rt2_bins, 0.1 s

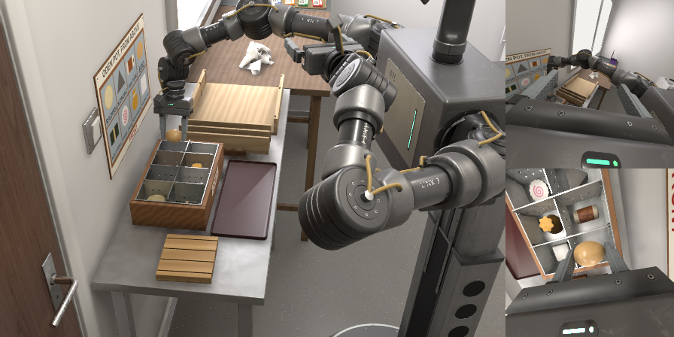R 632 -459 134, 7 23 -97, 95 -31 0, 53. L 323 -52 595, 9 -99 -7, -100 -9 -2, 110. Base. Camera 633 1022 1068, -13 -80 -58, -99 16 1

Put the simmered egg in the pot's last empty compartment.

0 129 127 128 128 128 128 136 128 128 128 128 128 128 0 128 128 128
